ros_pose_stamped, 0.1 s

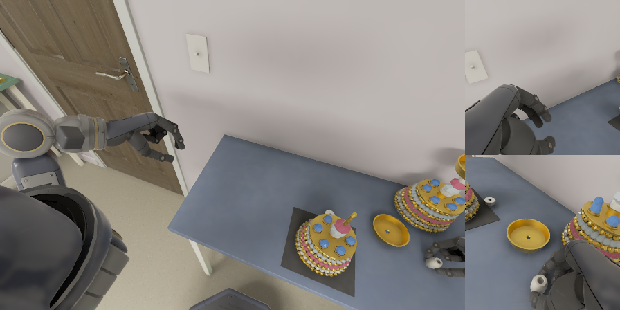R 426 -432 24, -20 35 -91, 87 50 0, 10, tips 15 30 124, 15 65 125, 6 44 74, -10 40 66, -22 39 59. L 342 262 283, 17 -54 -82, -94 17 -30, 19, tips 15 -30 124, 24 -64 125, 6 -64 125, -10 -40 66, -21 -40 59. Base. Camera 104 27 628, 60 23 -76, 36 -93 0
right_pose: {position: {x: 0.4260, y: -0.4317, z: 0.0235}, orientation: {x: -0.489, y: -0.847, z: -0.104, w: 0.180}}
right_gripper: {position: 0.0097}
right_thumb: {thumb_x: 0.0153, thumb_y: 0.0297, thumb_z: 0.1242}
right_index: {index_x: 0.0155, index_y: 0.0652, index_z: 0.1250}
right_middle: {middle_x: 0.0064, middle_y: 0.0436, middle_z: 0.0736}
right_ring: {ring_x: -0.0098, ring_y: 0.0403, ring_z: 0.0655}
right_little: {little_x: -0.0216, little_y: 0.0394, little_z: 0.0592}
left_pose: {position: {x: 0.3417, y: 0.2615, z: 0.2827}, orientation: {x: 0.582, y: -0.757, z: 0.279, w: 0.102}}
left_gripper: {position: 0.0194}
left_thumb: {thumb_x: 0.0151, thumb_y: -0.0296, thumb_z: 0.1239}
left_index: {index_x: 0.0242, index_y: -0.0638, index_z: 0.1253}
left_middle: {middle_x: 0.0059, middle_y: -0.0642, middle_z: 0.1250}
left_ring: {ring_x: -0.0097, ring_y: -0.0403, ring_z: 0.0658}
left_little: {little_x: -0.0209, little_y: -0.0395, little_z: 0.0591}
base: {forward: 0.0000, left: 0.0000, turn_left: 0.000}

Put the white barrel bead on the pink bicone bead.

right_pose: {position: {x: 0.4256, y: -0.4316, z: 0.0237}, orientation: {x: -0.489, y: -0.847, z: -0.104, w: 0.180}}
right_gripper: {position: 0.0000}
right_thumb: {thumb_x: 0.0163, thumb_y: 0.0457, thumb_z: 0.1192}
right_index: {index_x: 0.0174, index_y: 0.0509, index_z: 0.1205}
right_middle: {middle_x: 0.0064, middle_y: 0.0435, middle_z: 0.0710}
right_ring: {ring_x: -0.0098, ring_y: 0.0403, ring_z: 0.0629}
right_little: {little_x: -0.0206, little_y: 0.0394, little_z: 0.0562}
left_gripper: {position: 0.0195}
left_index: {index_x: 0.0242, index_y: -0.0642, index_z: 0.1254}
left_ring: {ring_x: -0.0097, ring_y: -0.0403, ring_z: 0.0659}
left_little: {little_x: -0.0215, little_y: -0.0395, little_z: 0.0585}
base: {forward: 0.0001, left: 0.0000, turn_left: 0.000}
